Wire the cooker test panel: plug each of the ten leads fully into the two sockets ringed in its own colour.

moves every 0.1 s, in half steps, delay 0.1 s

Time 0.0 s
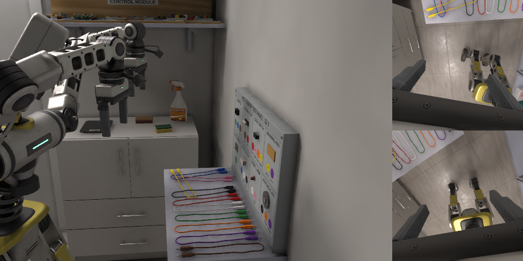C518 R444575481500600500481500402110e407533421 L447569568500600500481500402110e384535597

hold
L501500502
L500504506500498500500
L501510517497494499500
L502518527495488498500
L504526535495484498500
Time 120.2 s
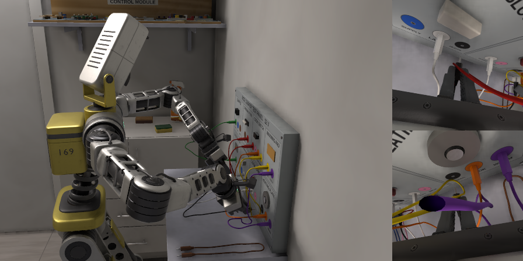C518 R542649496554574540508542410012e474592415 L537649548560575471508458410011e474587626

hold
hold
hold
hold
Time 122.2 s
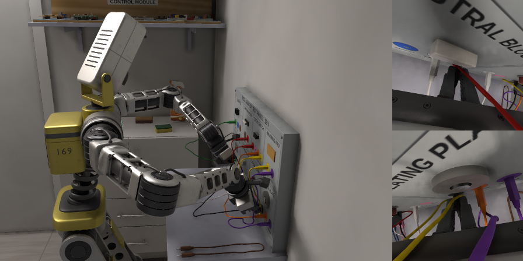C518 R551648497552576540508542410012e480591420 L546649549558575470508458410011e476587623

R535498501 L537498506
R526498500 L529498508
R517498499 L519498505
R508498499 L510498504e500498500
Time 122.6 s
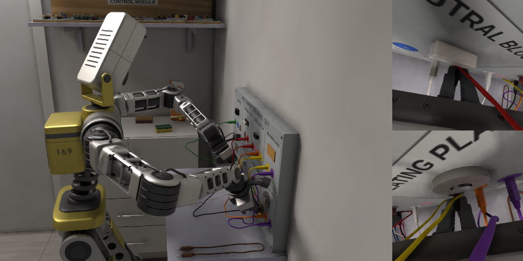C518 R551648497552576540508542410012e480591420 L546649549558576470508458410011e476587623

R501498497 L504498505
R501498497 L504498505
R501498497 L504498505
hold
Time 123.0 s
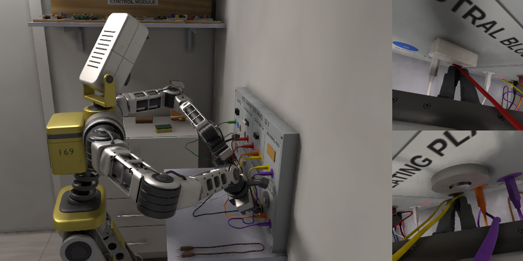C518 R551649497553575540509542410012e479592419 L546649549559575470508457410011e476586624

hold
R500500500500500500500 L500500500500500500500
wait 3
R498500501500500500510 L498500501500500500510
R498500501500500500509 L498500501500500500509
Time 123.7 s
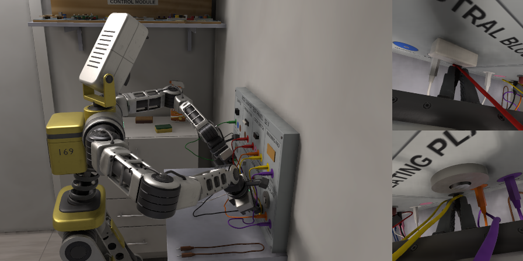C518 R551649497553575540509542410012e479592419 L546649549559575470508457410011e476586624

hold
hold
hold
hold
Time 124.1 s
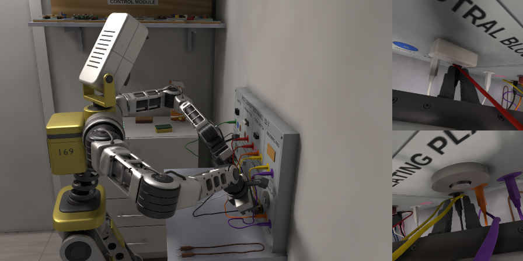C518 R551649497553575540508542410021e479592419 L546649549559575470508457410011e476586624

L500500500
hold
R493494494 L494494502
R472476485 L474476511501498497500
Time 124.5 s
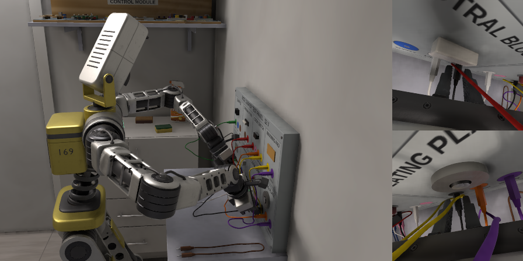C518 R550649497553575540508542410021e479592419 L545649549559575470508457410020e476586624

R448464478499500503500 L460466514504498498500
R419468477495496513500 L463468511506498500500
R401482480489490526500 L475480508507500501500
R391494486486486534500 L488492503509500501500
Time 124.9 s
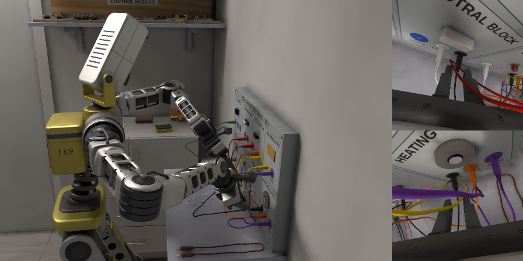C518 R537642492548579539508540409021e470590413 L538642551560575473509460409020e473583628

R384500491485484538500 L496498502512500502500
R380502493484484539500 L501500502513500501500
R387500503483486537500 L495498509514500503490
R397498527482488531500 L479498528515500505490e492474506
